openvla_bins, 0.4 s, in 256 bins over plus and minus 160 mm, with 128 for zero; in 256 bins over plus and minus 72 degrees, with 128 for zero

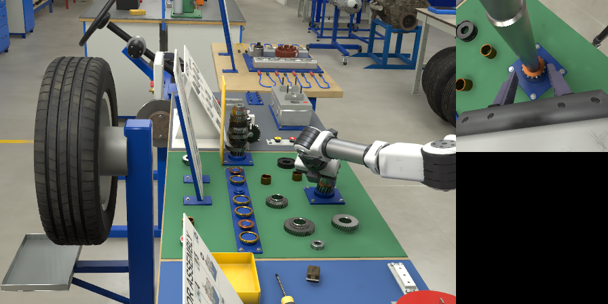R 266 79 1623, 27 46 85, 90 20 -40, 53. Base. Camera 748, 4 -92 -38

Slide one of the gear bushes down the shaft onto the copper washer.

76 111 121 127 130 129 122 128 128 128
